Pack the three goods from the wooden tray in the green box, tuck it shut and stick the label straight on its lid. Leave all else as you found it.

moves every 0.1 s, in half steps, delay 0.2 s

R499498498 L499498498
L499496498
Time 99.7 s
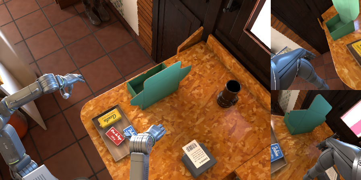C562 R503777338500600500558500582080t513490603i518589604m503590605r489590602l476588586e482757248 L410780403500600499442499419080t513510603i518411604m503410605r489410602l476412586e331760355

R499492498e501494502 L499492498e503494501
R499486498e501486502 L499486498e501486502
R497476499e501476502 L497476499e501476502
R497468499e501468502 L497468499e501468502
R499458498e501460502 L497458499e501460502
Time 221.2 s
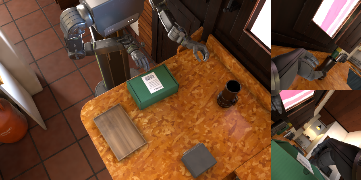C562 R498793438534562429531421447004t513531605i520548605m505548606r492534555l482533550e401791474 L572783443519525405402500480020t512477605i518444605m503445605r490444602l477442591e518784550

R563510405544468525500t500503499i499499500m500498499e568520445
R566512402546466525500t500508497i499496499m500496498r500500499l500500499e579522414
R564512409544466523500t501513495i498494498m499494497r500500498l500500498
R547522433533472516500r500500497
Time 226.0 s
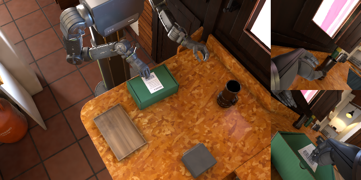C562 R498800430528591471564459435000t513539603i521544605m504542605r491535550l482534545e399793463 L572783443519526405402500480020t512477605i518444605m503445605r490444602l477442591e518784550

R498458501t500504499i499497499m500498499l500500501
R500456500t501509497i498494498m500495497r500500499l501500500
R498470501t501512495i497493497m500494496r500501498l500500499
Rl500501498
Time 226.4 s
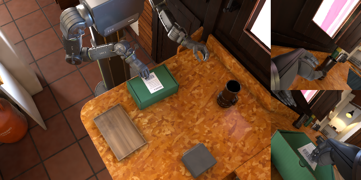C562 R498799429528591471564459435000t513539603i521544605m504542605r491534551l482534546e399793463 L572783443519526405402500480020t512477605i518444605m503445605r490444602l477442591e518784550

Rt501511496i497493497m500494497r500501498
Rr500501498l500501498
hold
R499498498t501506497i499495498m501496498
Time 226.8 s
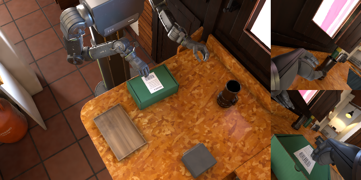C562 R498795429528591471564459435000t512541603i520544605m504541605r491536548l482535543e401793463 L572783443519526405402500480020t512477605i518444605m503445605r490444602l477442591e518784550

R503494495t500497500i500502500m501503500r500499501l500499501
R507488489499500498500t499481502i502515502m500517502r500498503l501498504
R513476483497502497500t499470501i501522501m500525501r500499505l500499504
R519466475494502496500t499472501i501521500m500522500r500499504l500499503
R523458469494504494500i499513499m500514499
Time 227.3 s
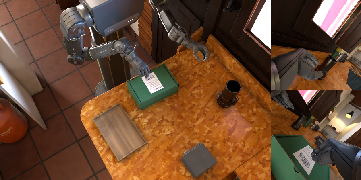C562 R498794429528591470564459435000t513538603i520548606m505545605r492535549l482534544e402794463 L572783443519526405402500480020t512477605i518444605m503445605r490444602l477442591e518784550

R523456469494502494500r500500502l501500501
R520462472494502494500t501498500i499501499m501502500r500500502l501500501
R514470480l501500501
R508482487497502497500r500500502l500500501
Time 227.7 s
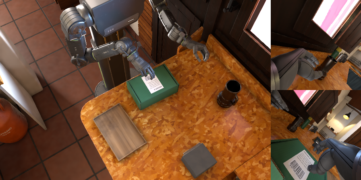C562 R502789424530590467562456435044t512511604i521568606m504568605r492534553l482533547e407795461 L572783443519526405402500480020t512477605i518444605m503445605r490444602l477442591e518784550

R503490495l500500501
Rl500500501
Rl500500501
hold
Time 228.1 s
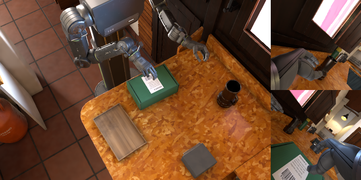C562 R504785422532588465560453435045t513510604i520568605m505568605r492534555l482533549e411795460 L572783443519526405402500480020t512477605i518444605m503445605r490444602l477442591e518784550

hold
B496500500
B486500500
B472500500
B458500500
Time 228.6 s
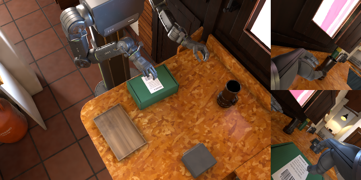C562 R504785422532588465560453435045t513510604i520568605m505568605r492534555l482533550e411795460 L572783443519526405402500480020t512477605i518444605m503445605r490444602l477442591e518784550

B448500500
B442500500
B442500500
B447500501
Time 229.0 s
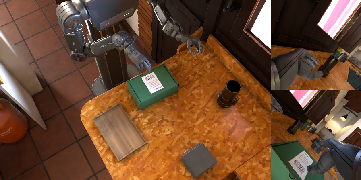C562 R496785436532588465560453435045t513510604i520568605m505568605r492534555l482533550e402795474 L563783457519526405402500480020t512477605i518444605m503445605r490444602l477442591e509784565

B457500501
B469500500
B483500500
hold
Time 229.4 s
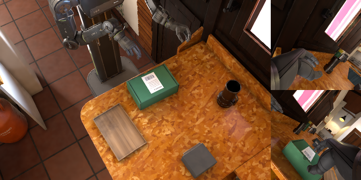C562 R483784456532588465560453436045t513510604i520568605m505568605r492534555l482533550e391795493 L551782477519525405402501480020t512477605i518444605m503445605r490444602l477442591e498784583

hold
hold
hold
hold
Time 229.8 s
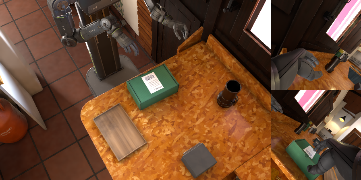C562 R482785458532588465560453435045t513510604i520568605m505568605r492534555l482533550e389795496 L549783480519526405402500480020t512477605i518444605m503445605r490444602l477442591e495784587

hold
hold
hold
hold
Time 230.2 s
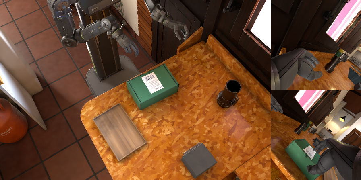C562 R482785459532588465560453435045t513510604i520568605m505568605r492534555l482533550e389795496 L549783480519525405402500480020t512477605i518444605m503445605r490444602l477442591e495784587

hold
hold
hold
hold
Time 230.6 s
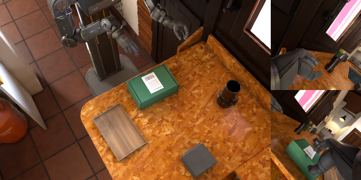C562 R482785458532588465560453435045t513510604i520568605m505568605r492534555l482533550e389795496 L549783480519526405402500480020t512477605i518444605m503445605r490444602l477442591e495784587

hold
hold
hold
hold
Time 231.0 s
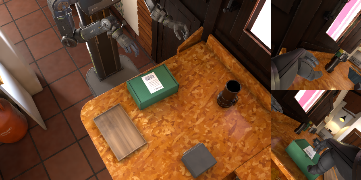C562 R482785458532588465560453435045t513510604i520568605m505568605r492534555l482533550e389795496 L549783480519526405402500480020t512477605i518444605m503445605r490444602l477442591e495784587

hold
hold
hold
hold
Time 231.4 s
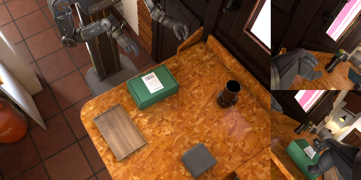C562 R482785458532588465560453435045t513510604i520568605m505568605r492534555l482533550e389795496 L549783480519526405402500480020t512477605i518444605m503445605r490444602l477442591e495784587

done
